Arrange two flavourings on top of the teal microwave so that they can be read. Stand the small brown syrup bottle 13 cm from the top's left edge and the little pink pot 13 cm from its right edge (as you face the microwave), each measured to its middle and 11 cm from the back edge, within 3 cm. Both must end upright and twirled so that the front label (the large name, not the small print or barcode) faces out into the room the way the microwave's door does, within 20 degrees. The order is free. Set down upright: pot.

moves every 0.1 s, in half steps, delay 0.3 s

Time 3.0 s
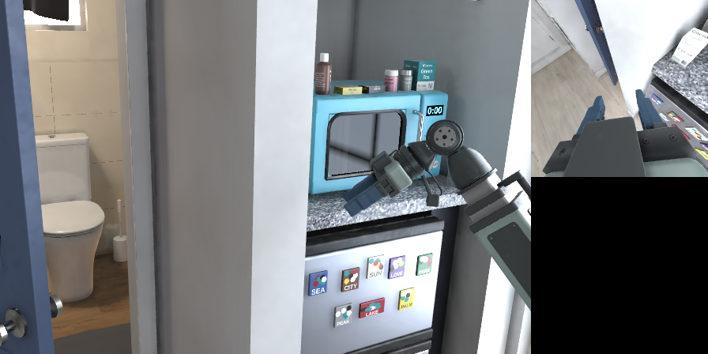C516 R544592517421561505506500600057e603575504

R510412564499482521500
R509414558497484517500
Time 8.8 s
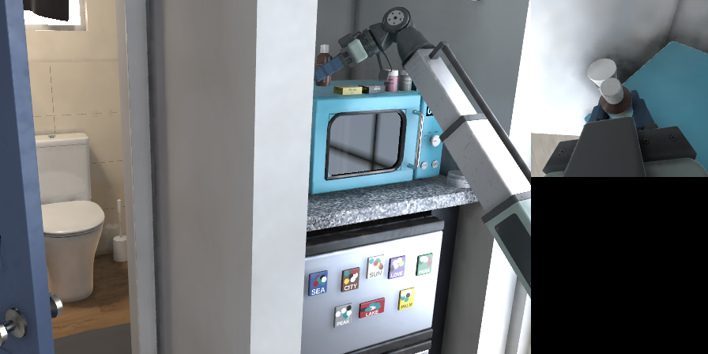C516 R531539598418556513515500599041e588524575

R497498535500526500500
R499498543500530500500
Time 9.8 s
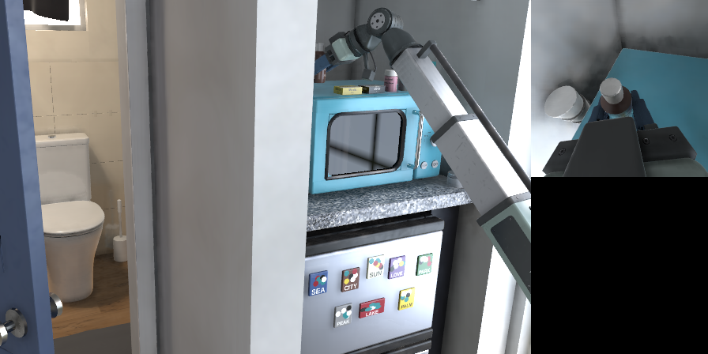C516 R531539619434555551561500579041e578523574

R501498547500534500500
R501500547500536500500
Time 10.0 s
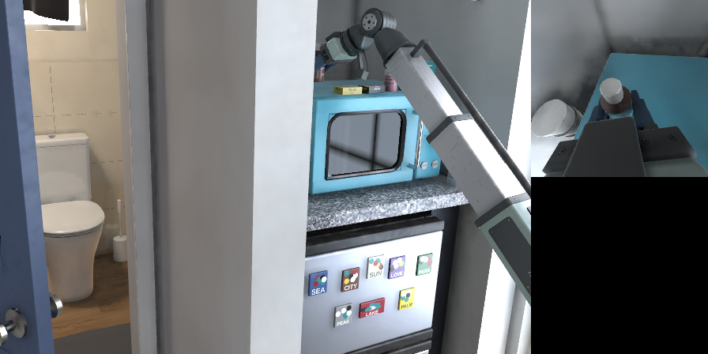C516 R530539624441556559571500570041e574523575

R503502546502536499500
R503502546502534499500
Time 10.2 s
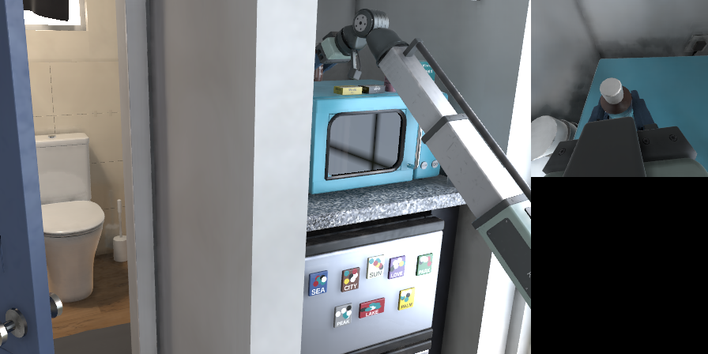C516 R530539628447555564577500563041e572523576

R503502543500534500500
R504506540500532500500
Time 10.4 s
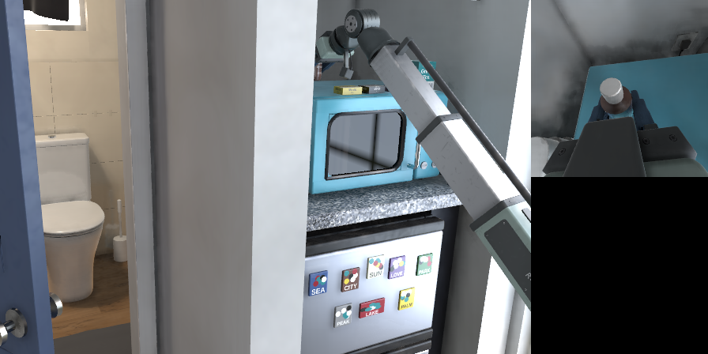C516 R530539633456556571585500552041e567523577

R503512532500526500500
R501516524500520500500
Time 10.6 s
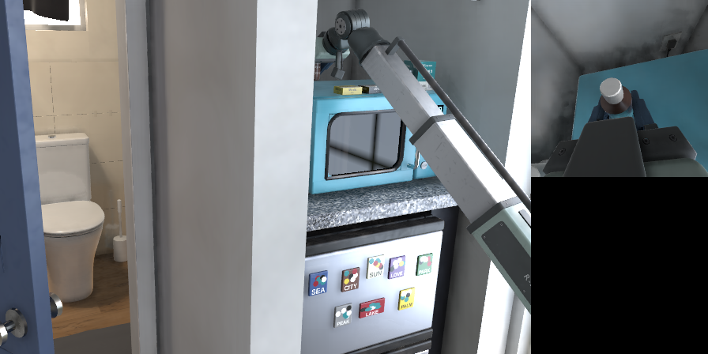C516 R531539638466555576591500541041e562523579

R500516513500512500500
R500516504
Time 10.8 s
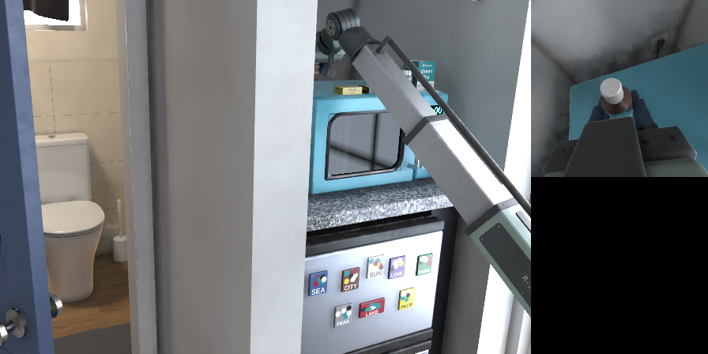C516 R531539643476555580596500529041e557523582

R501512502
R500508500
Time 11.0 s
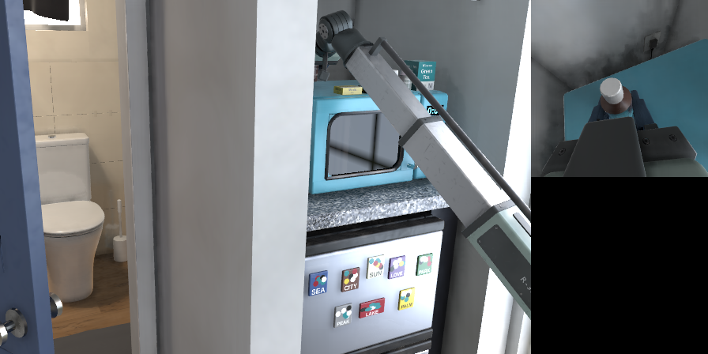C516 R531541646482555581598500521041e554525584

hold
hold
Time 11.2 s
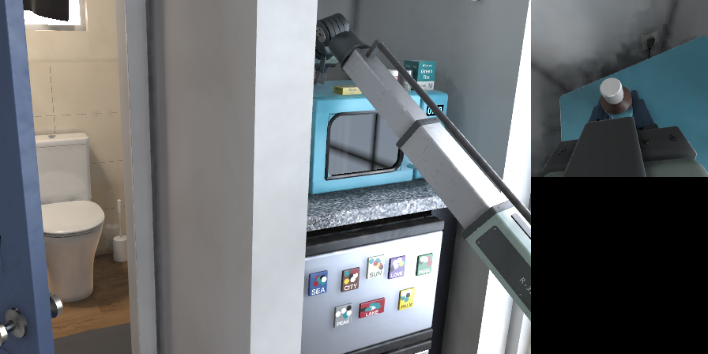C516 R531543646484555582598500519041e553527584

hold
R500500500500500500516
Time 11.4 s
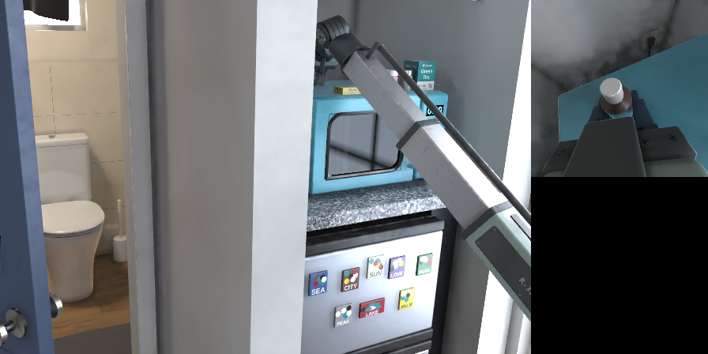C516 R531544646484555582598500519041e553527584

hold
hold
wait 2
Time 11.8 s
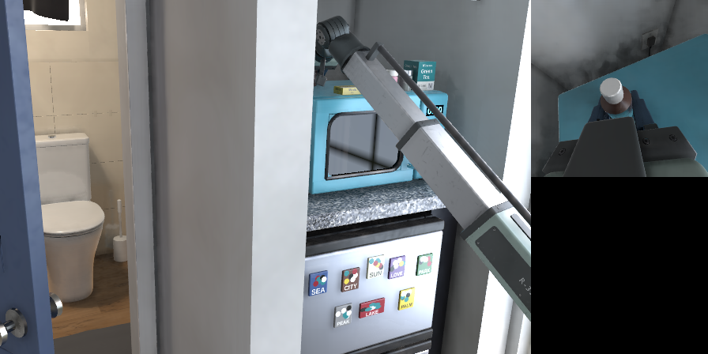C516 R531544646484555582598500520041e553527584

hold
R500498496
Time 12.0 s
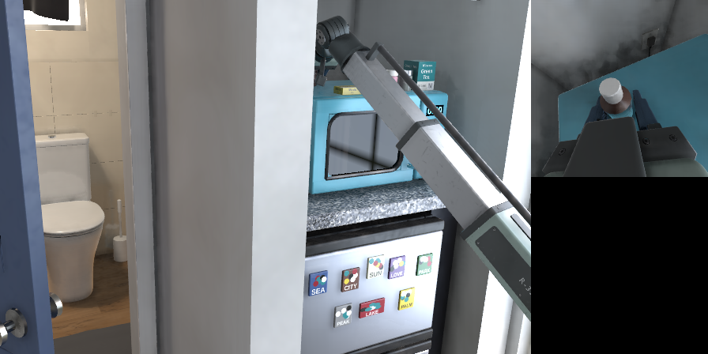C516 R531544646484555582598500520052e553527584

R503496487
R505490471500502500500
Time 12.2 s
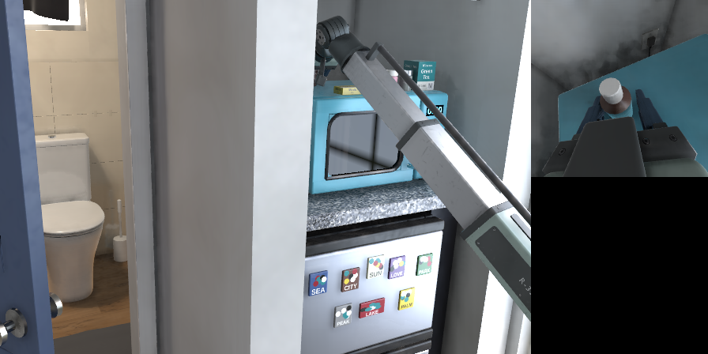C516 R531544646484555582598500520057e553527584

R510484453500506500500
R516482438500514500500
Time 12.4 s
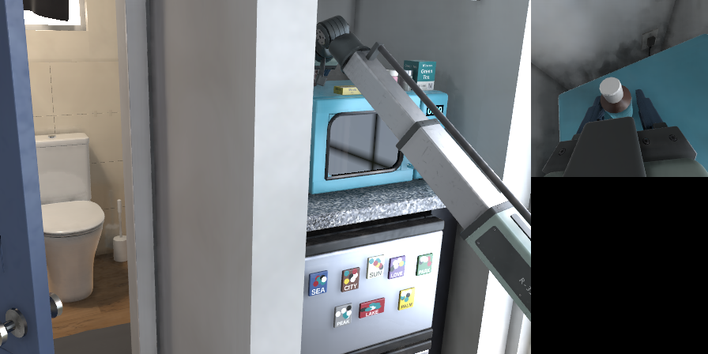C516 R531544646484555582598500520057e553527584

R528482430500524500500
R540488440500532500500
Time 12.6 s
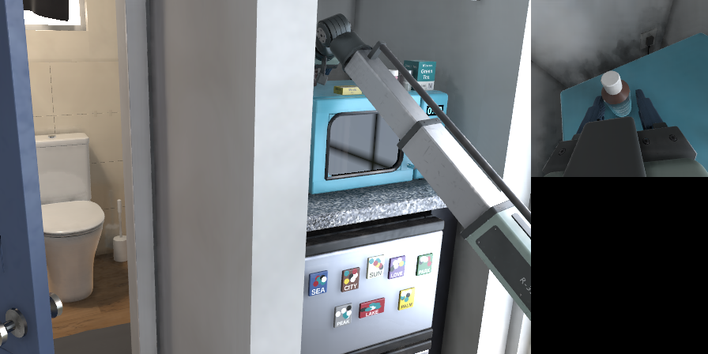C516 R532542642485555582598500518057e554526581

R552492452500538500500
R560494464500538500500
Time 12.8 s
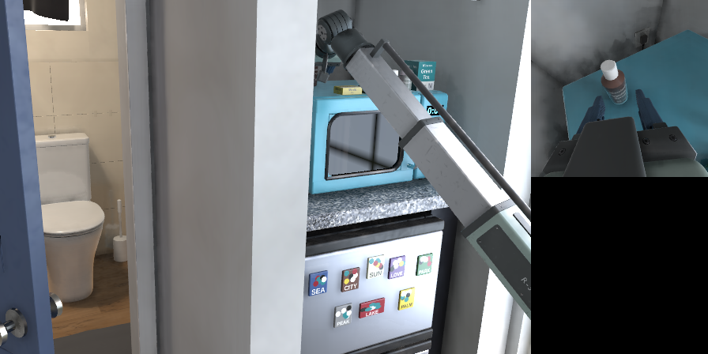C516 R534540634490555583599500512057e554525574

R566496467500536500500
R570498470499538498500
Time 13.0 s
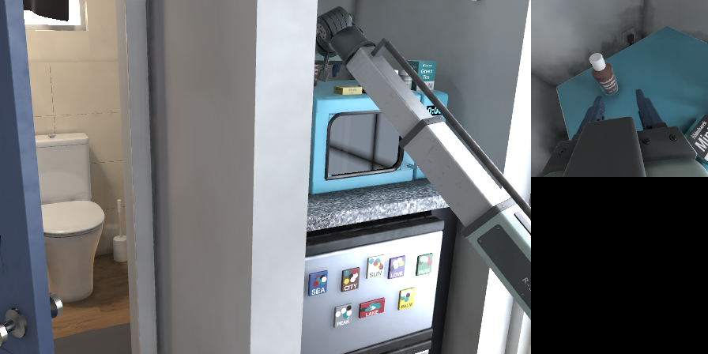C516 R539539628501555583600500499057e553524568

R569498473499538498500
R569498473500538500500
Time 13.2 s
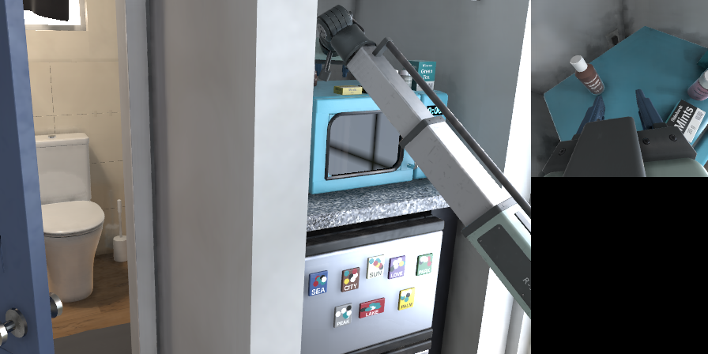C516 R546539624513555583599500485057e553523564

R571498472500538500500
R567498473500536500500
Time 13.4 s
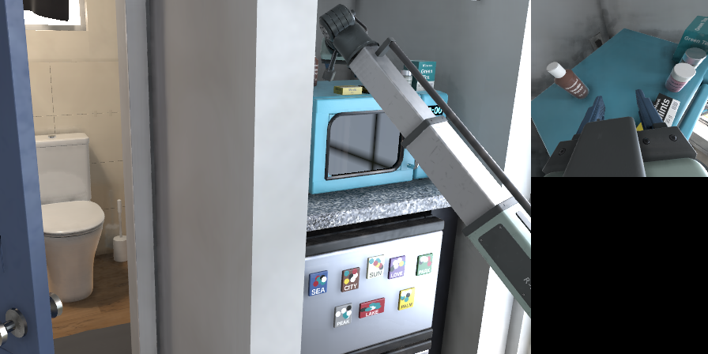C516 R554538621524555580596500471057e554523562

R556498477500530500500
R545498482500524500500
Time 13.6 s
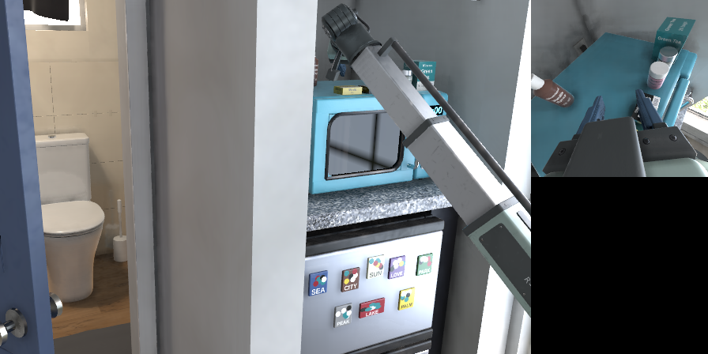C516 R562538618535555576590500457057e555523562

R531500487499518498500
R519500493499510498500
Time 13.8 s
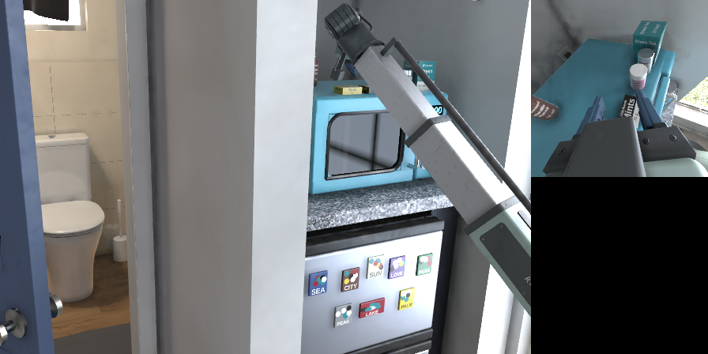C516 R569538616545555571584500446057e556523562

R510500497500504500500
hold
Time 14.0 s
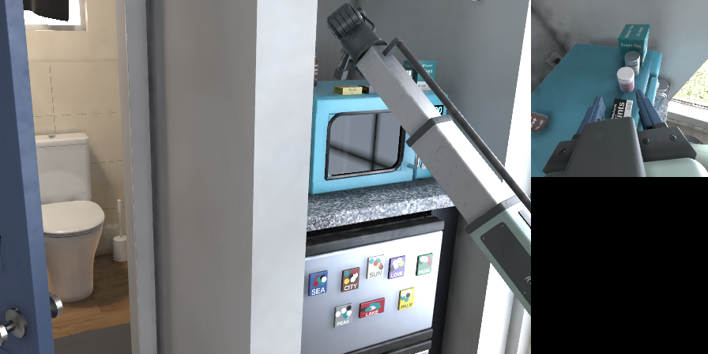C516 R574538614550555567580500440057e558523562

hold
hold
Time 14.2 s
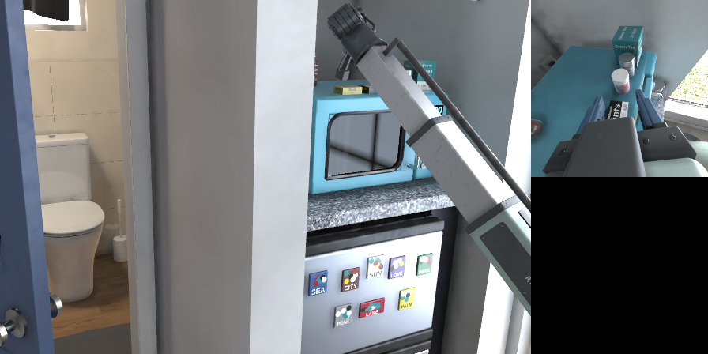C516 R575538613552555565578500437057e558523562

R504500503
R511502508500502500500
R521504516502502499500
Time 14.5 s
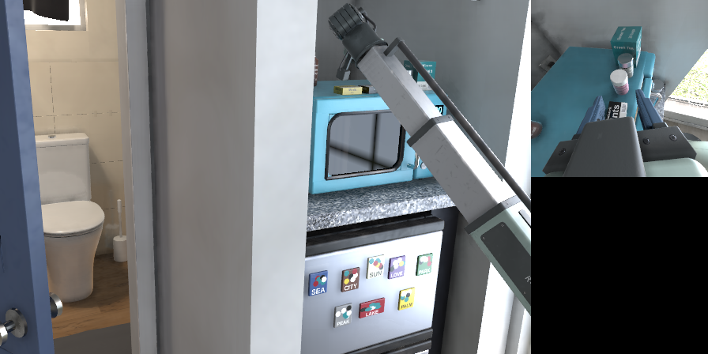C516 R575538613553555565578500437057e558523563

R529506523502502499500
R533506531500502500500
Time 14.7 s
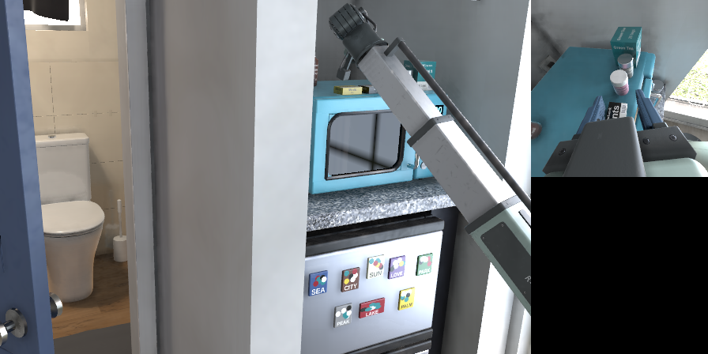C516 R576538614553555565578500437057e559523563

R533506535
R527508531500502500500
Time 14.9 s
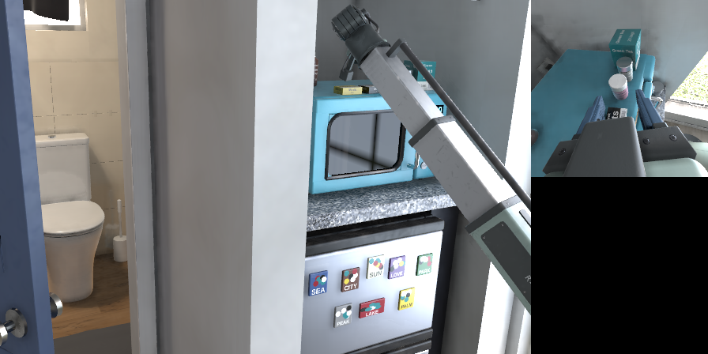C516 R579538616553554565577500436057e560523564

R520508522
R512506514
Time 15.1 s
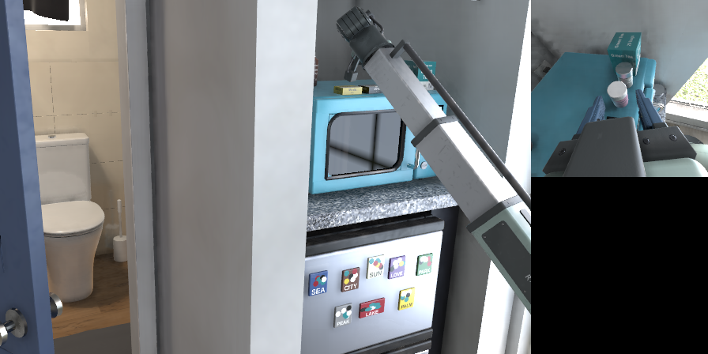C516 R583539621554555564576500436057e565524569

R504504504
R501502502
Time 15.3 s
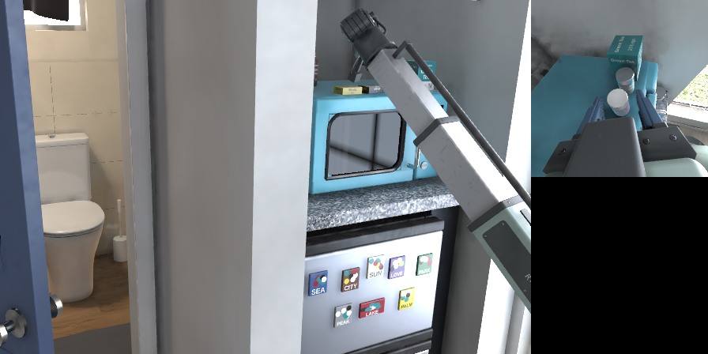C516 R585540623554554564576500435057e566525571

hold
hold
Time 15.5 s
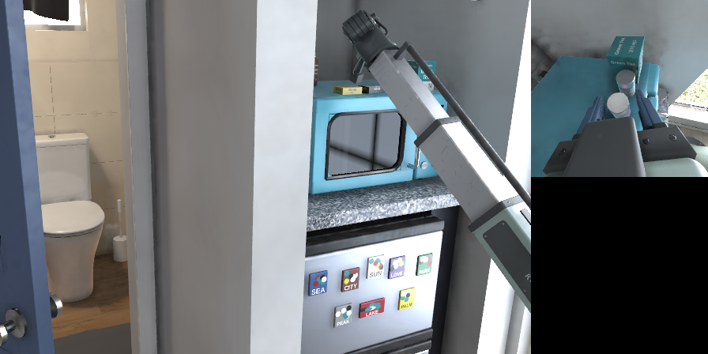C516 R586540624554554564576500435057e567525572

hold
R498500501500500500460
R497500504500500500460
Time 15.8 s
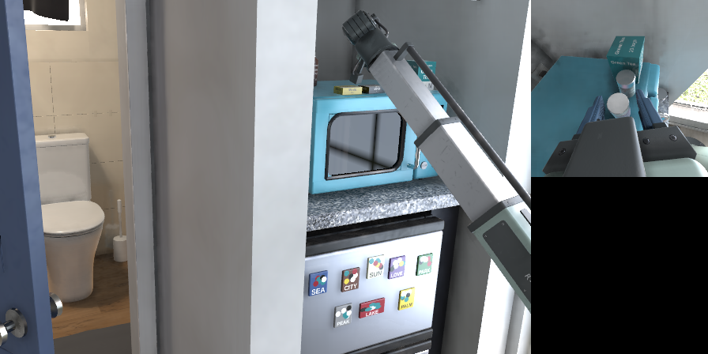C516 R586541624554554564576500435057e567526573

R497500504500500500460
R498500501500500500460
R500500500500500500460
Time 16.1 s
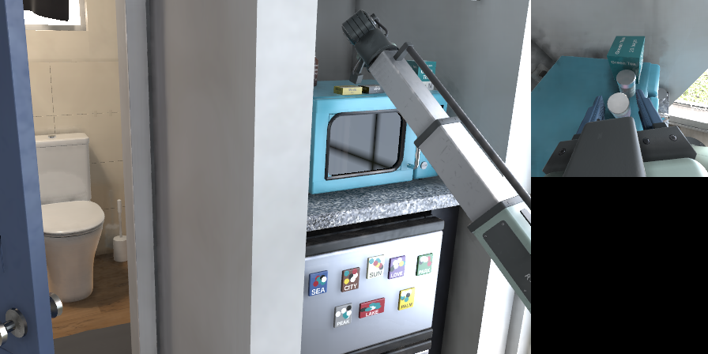C516 R586541624554554564576500435056e567526573

R500500500500500500465
hold
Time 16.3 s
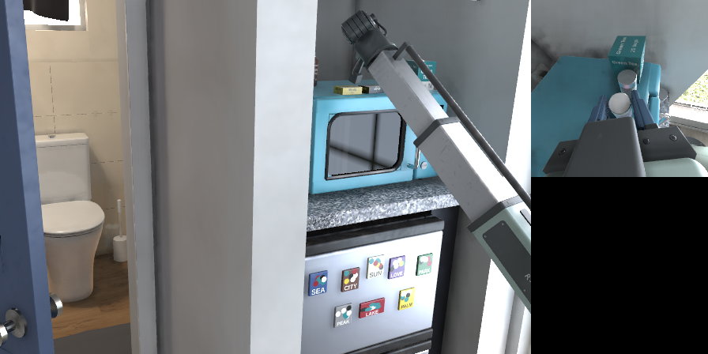C516 R586541625554554564576500435038e567526573

hold
hold
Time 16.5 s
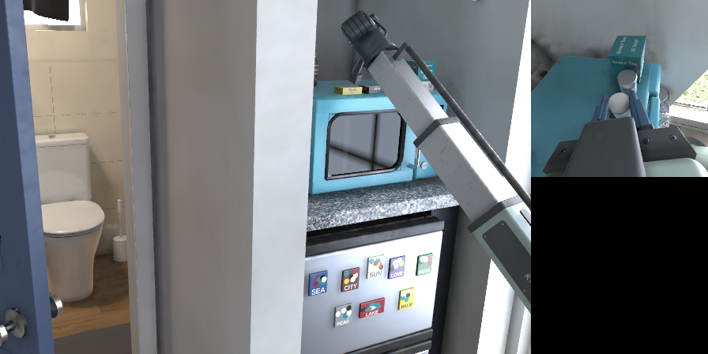C516 R586541625554554564576500435034e566526573

R500498500
R500492500
R502486499
R500484500
R500486500
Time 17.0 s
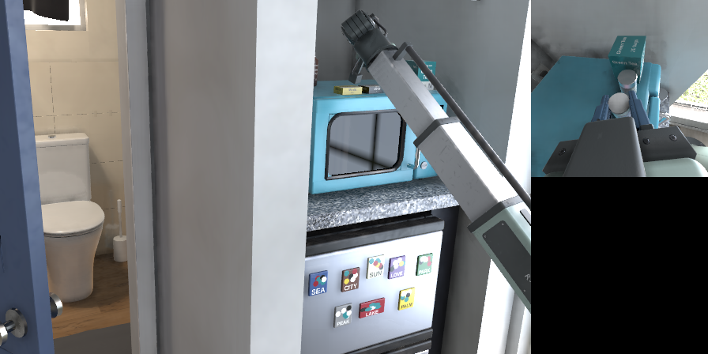C516 R586540625554554564576500435033e566525573

R500492500
hold
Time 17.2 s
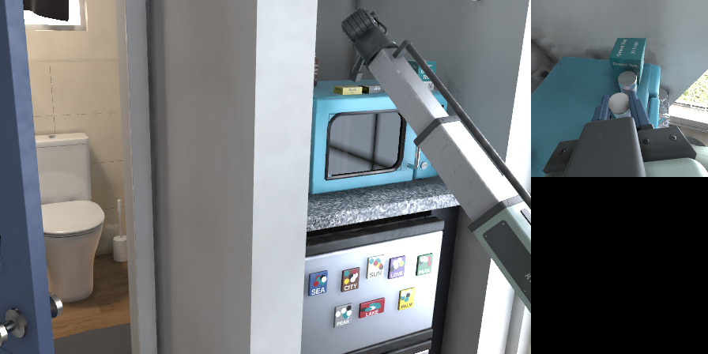C516 R586539625554554564576500435033e567524573

hold
R498500501500496500500
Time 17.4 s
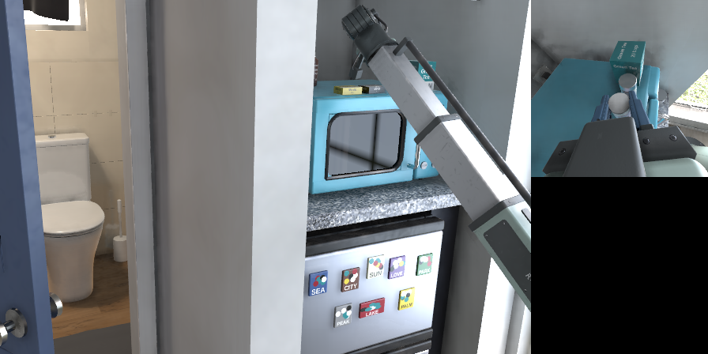C516 R586537625554554564576500435033e566522573

R495500503500492500500
R493498504500488500500
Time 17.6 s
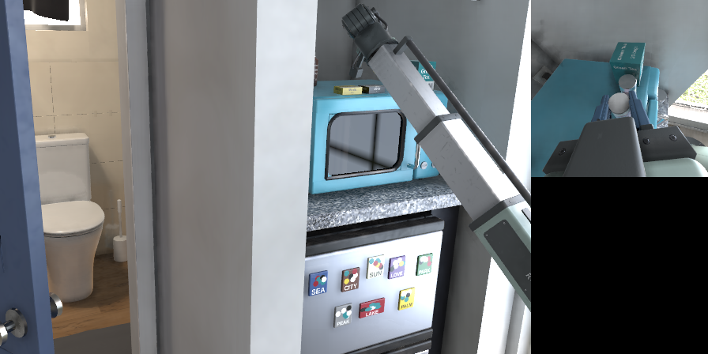C516 R586537625554554564576500435033e566522573

R490498507500482500500
R487498509500476500500
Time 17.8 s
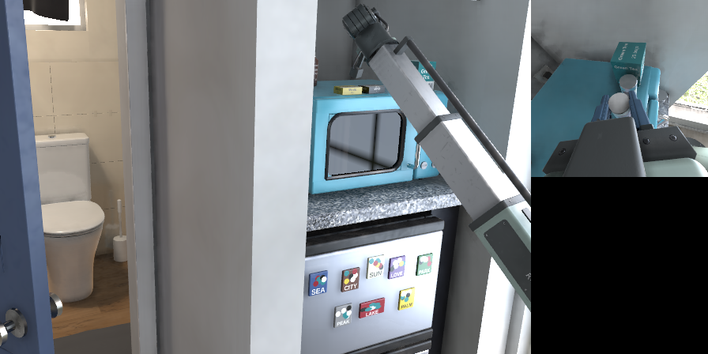C516 R586537625553554565577500437033e567522573

R484498512500470500500
R483498515500468500500
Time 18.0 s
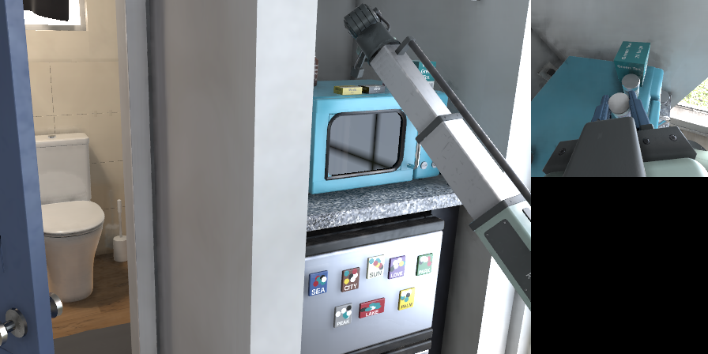C516 R584537626548554569582500442033e568522572

R482498518500466500500
R481500520500464500500
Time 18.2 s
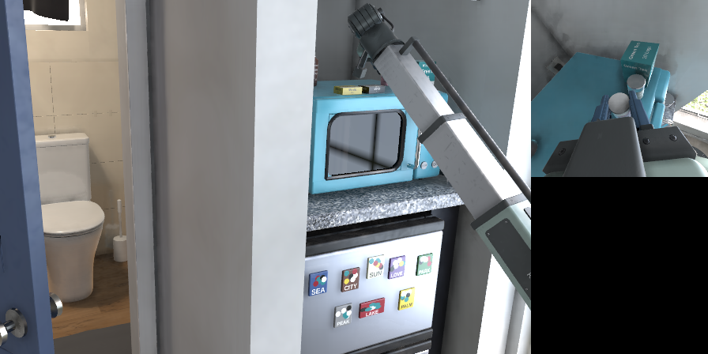C516 R583537626543555572586500449033e569522571

R485500523500464500500
R486500527502466499500
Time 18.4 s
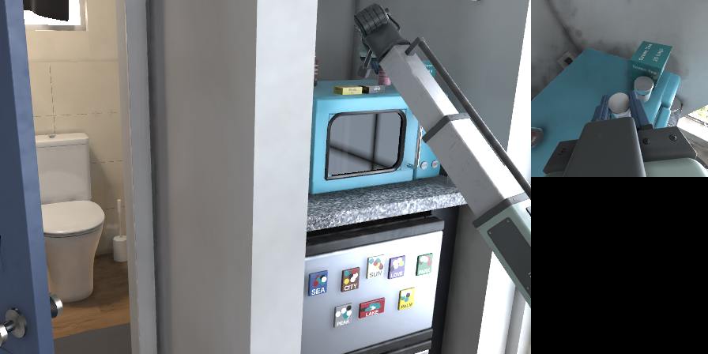C516 R580537629531555578593500463033e574522569

R486500531500466500500
R488500535500466500500
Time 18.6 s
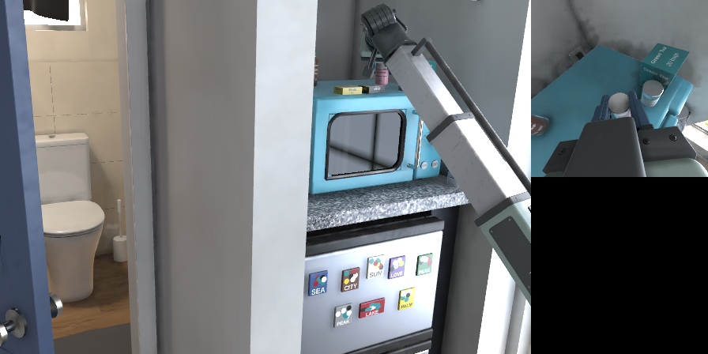C516 R579537631523555581596500473033e576522569

R487500538500464500500
R487502542500466500500
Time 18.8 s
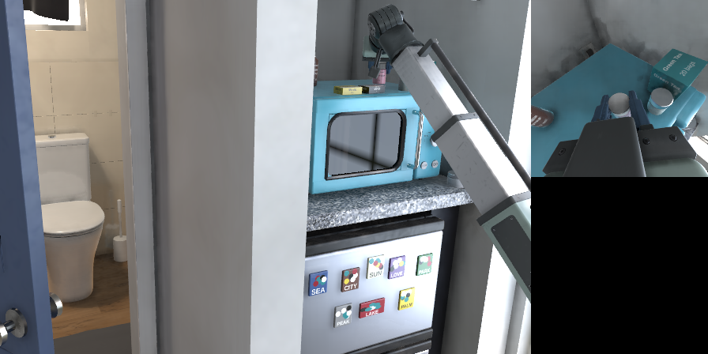C516 R577537634512554583599500486033e580523570

R487502546501466502500
R486500554501466502500
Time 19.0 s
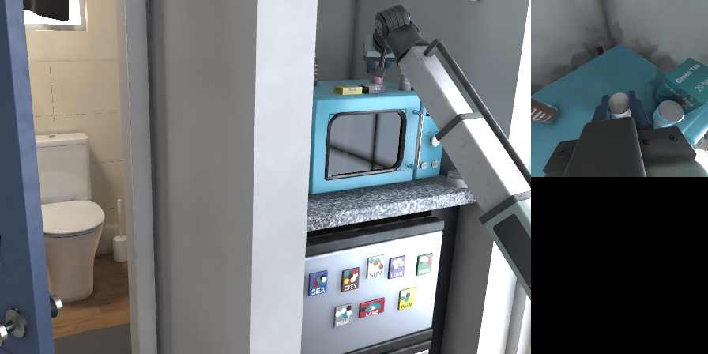C516 R576537639498554584600499502033e586522575

R485500559500466500500
R483498564500466500500
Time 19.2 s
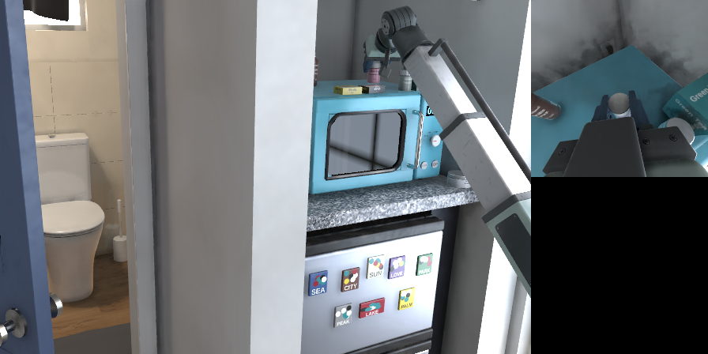C516 R574537644487554583599500515033e590523580

R484498562500470500500
R488504557500474500500
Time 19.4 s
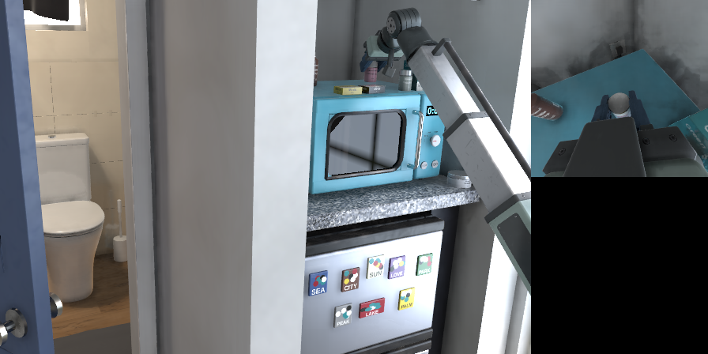C516 R573537649479554581597500525033e592523583

R490510543500480500500
R494514523500490500500
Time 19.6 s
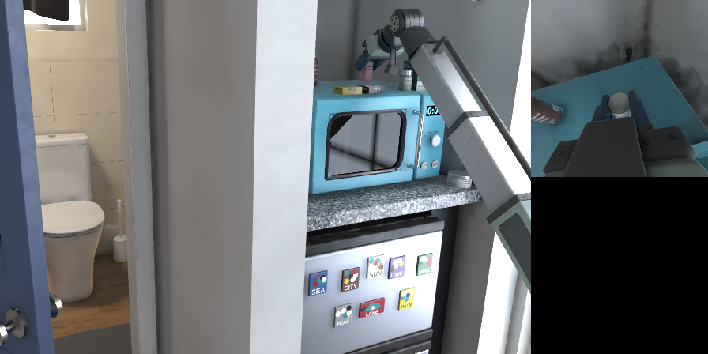C516 R571537656469554578593500537033e596522591

R495516509500496500500
R501512502
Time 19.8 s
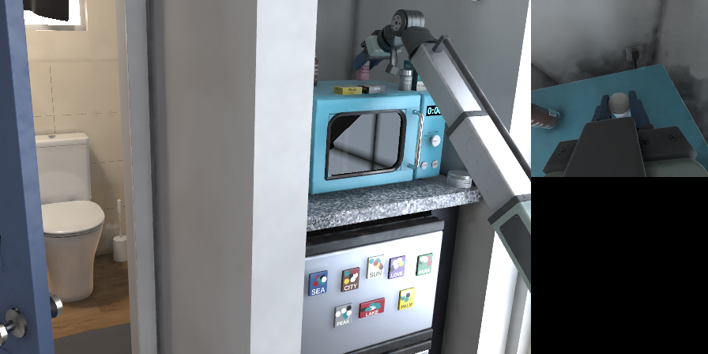C516 R569537662462554575589500545033e598522599

R501508502
hold
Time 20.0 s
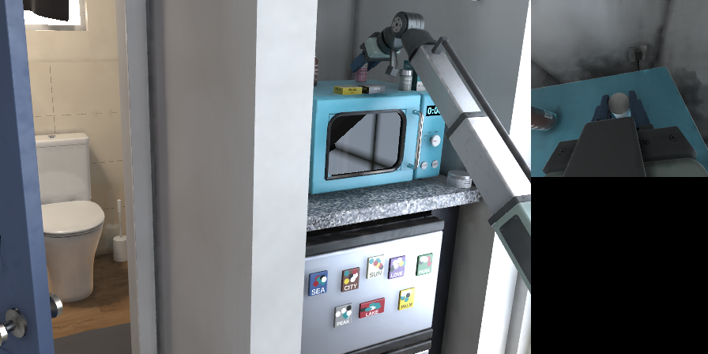C516 R568539663460554574588500548033e599523603

hold
hold
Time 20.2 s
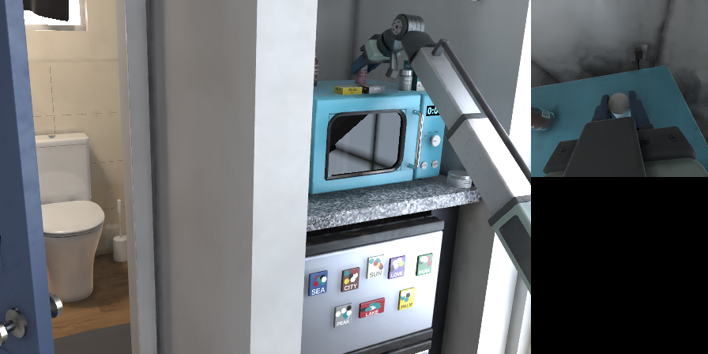C516 R569540664460554574588500548033e599525603

R500500500500500500523
hold
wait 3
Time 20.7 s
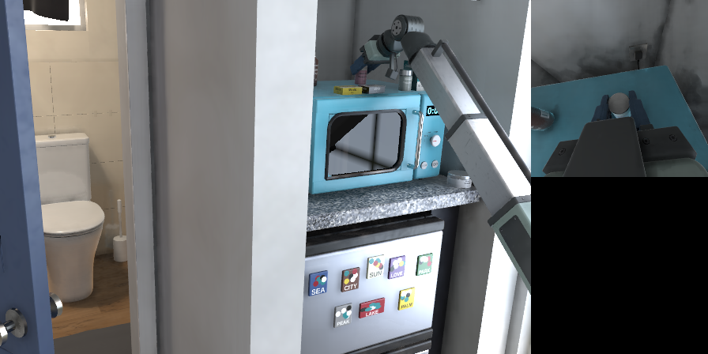C516 R568541664460554574588500548033e599525603

hold
hold
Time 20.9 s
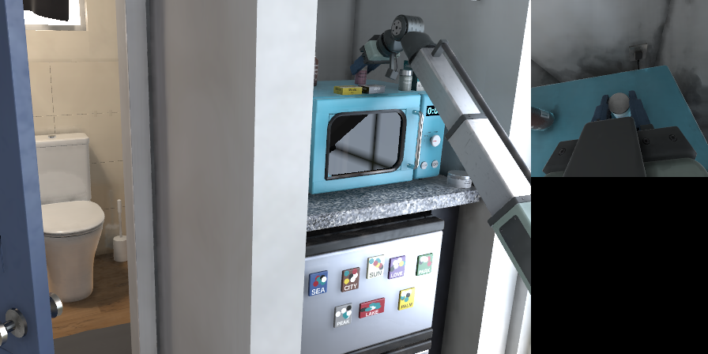C516 R568541664460554574588500548038e599525603

hold
R503498496
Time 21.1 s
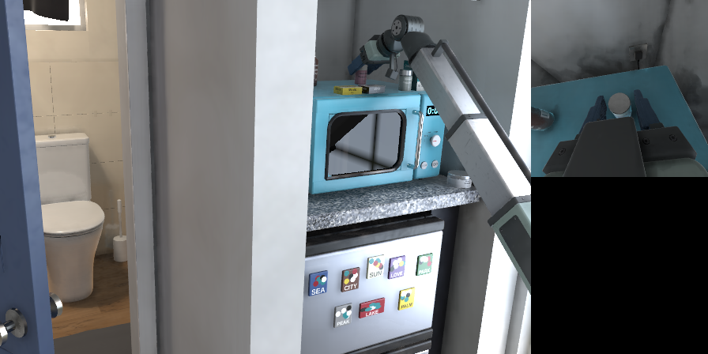C516 R568541664460554574588500548056e599525603

R505496488
R509490478
R513484462
